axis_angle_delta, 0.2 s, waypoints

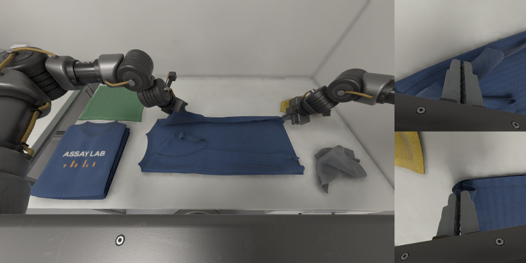R 582 -431 814, 40 0 -92, -92 0 -40, 4. L 571 70 897, 53 -28 -80, -53 -85 -5, 3. Base. Head 0 55. Camera 122 0 1352, 57 0 -82, 0 -100 0

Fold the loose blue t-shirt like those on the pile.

right position: -0.5 0.0 -0.4; rotation: 0.00 -1.00 0.01 3.4; gripper: 0.0
left position: -2.2 0.1 -2.3; rotation: 0.39 -0.92 -0.01 1.3; gripper: 0.0
base: 0.0 0.0 0.0
head: 0.1 0.0
